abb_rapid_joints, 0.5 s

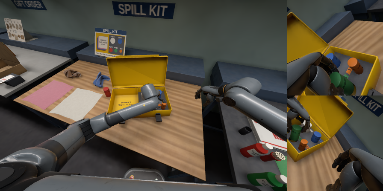R joints -2 79 -6 126 65 -55 19, 516 -332 212, 0 -1 -100, 94 34 0, 44, tips 17 16 124, 26 77 125, 6 77 125, -13 40 66. L joints 39 21 -56 98 17 -74 50, 566 -56 123, 0 0 -100, -94 34 0, 34, tips 17 -20 123, 26 -70 125, 6 -70 125, -14 -42 57. Torso joints 716. Base. Head 3 48. Camera 129 3 669, 67 3 -74, 5 -100 0
T_ROB_R: MoveAbsJ [-2.1,78.8,-5.9,125.7,64.5,-55.0,19.3], vmax, fine, tool0;
T_ROB_R: g_MoveTo 44.3;
T_ROB_R: Set_thumb [16.7,16.1,123.9];
T_ROB_R: Set_index [26.3,76.9,125.1];
T_ROB_R: Set_middle [5.6,77.0,125.2];
T_ROB_R: Set_ring [-13.1,40.0,66.4];
T_ROB_L: MoveAbsJ [39.2,20.8,-56.2,98.4,16.7,-74.3,49.9], vmax, fine, tool0;
T_ROB_L: g_MoveTo 33.8;
T_ROB_L: Set_thumb [16.8,-19.5,123.4];
T_ROB_L: Set_index [25.6,-69.9,124.6];
T_ROB_L: Set_middle [5.6,-69.7,124.6];
T_ROB_L: Set_ring [-13.5,-42.4,57.0];
Set_torso [716.3];
Set_base [0.0,0.0,0.0];
Set_head [2.9,48.0];

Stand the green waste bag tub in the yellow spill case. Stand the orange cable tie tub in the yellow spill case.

T_ROB_R: MoveAbsJ [-1.9,78.8,-6.0,125.7,64.5,-55.1,19.4], vmax, fine, tool0;
T_ROB_R: Set_thumb [16.6,16.2,123.9];
T_ROB_R: Set_index [26.5,76.9,125.1];
T_ROB_R: Set_middle [5.6,76.3,125.1];
T_ROB_R: Set_ring [-13.3,40.0,66.5];
T_ROB_L: MoveAbsJ [38.4,20.9,-56.6,98.3,16.1,-73.6,50.1], vmax, fine, tool0;
T_ROB_L: g_MoveTo 18.9;
T_ROB_L: Set_thumb [19.3,-44.3,116.7];
T_ROB_L: Set_index [24.7,-56.4,121.7];
T_ROB_L: Set_middle [5.6,-58.8,121.1];
T_ROB_L: Set_ring [-13.3,-41.6,57.4];
Set_base [0.1,0.0,0.0];
